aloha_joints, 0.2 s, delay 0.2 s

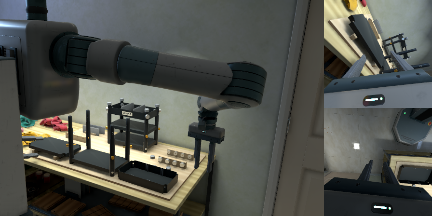R joints 81 71 -106 117 76 -70 -140, 467 -416 1017, 0 0 -100, -16 99 0, 40. L joints -53 42 -5 93 -132 -41 -113, 270 513 870, 98 0 -22, 21 -24 95, 94. Torso joints 917. Base. Camera -410 -917 1511, 75 61 -26, 64 -76 5
[-0.918, 0.732, -0.080, 1.626, -2.297, -0.715, -1.967, 0.74, 1.420, 1.235, -1.850, 2.049, 1.319, -1.223, -2.442, 0.31, 0.917, 0.000, 0.000, 0.000]

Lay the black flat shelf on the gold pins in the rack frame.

[-0.776, 0.723, -0.193, 1.451, -2.300, -0.932, -1.662, 0.74, 1.420, 1.235, -1.850, 2.049, 1.319, -1.223, -2.441, 0.31, 0.917, 0.000, 0.000, 0.000]
